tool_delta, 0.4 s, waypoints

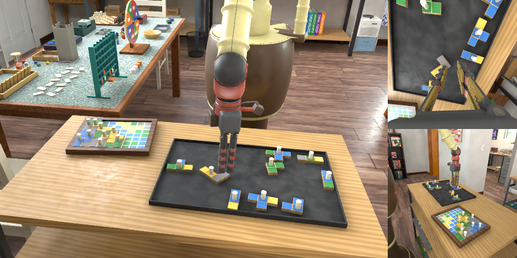R 88 578 795, 0 100 1, 14 1 -99, 28. Camera 668, 0 51 86, 100 0 0

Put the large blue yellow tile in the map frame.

R596583520500501488500
